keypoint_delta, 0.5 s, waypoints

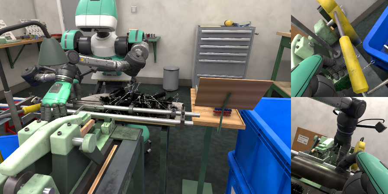R -290 327 713, 30 71 -64, -15 -63 -76, 42, tips 15 20 124, 24 73 125, 7 79 125, -10 41 61, -21 40 55. L -304 329 562, 1 100 0, 22 0 98, 28, tips 15 -25 124, 24 -69 125, 6 -68 125, -10 -40 66, -21 -39 60. Base. Camera 1092, 0 39 92, 100 1 0

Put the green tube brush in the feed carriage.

R499503498497492490502511512t501506499i499498499m500497500r500500500l500500500 L501507499498499496500499505t500501500i500501500m500500500r500501499l500500500 B500500500
